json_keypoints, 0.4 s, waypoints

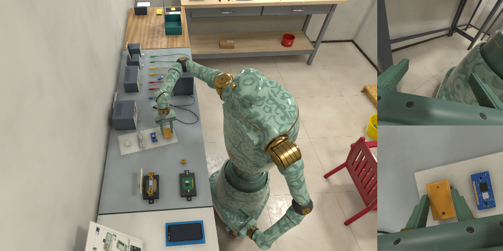R 421 -269 886, 6 37 -93, 99 -16 0, 41. L 238 224 565, 21 -91 -34, -96 -25 7, 110. Base. Camera 724 615 2029, -29 -58 -76, -90 44 1
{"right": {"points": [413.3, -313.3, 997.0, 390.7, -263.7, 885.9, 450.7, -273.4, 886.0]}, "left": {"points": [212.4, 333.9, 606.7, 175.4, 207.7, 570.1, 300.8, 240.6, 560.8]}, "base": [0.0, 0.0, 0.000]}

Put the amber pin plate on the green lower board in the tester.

{"right": {"points": [406.2, -251.4, 1048.7, 399.8, -209.7, 933.5, 449.3, -220.0, 938.3]}, "left": {"points": [212.7, 333.9, 607.7, 175.2, 207.7, 571.6, 300.5, 240.6, 560.7]}, "base": [0.3, 0.8, 0.000]}
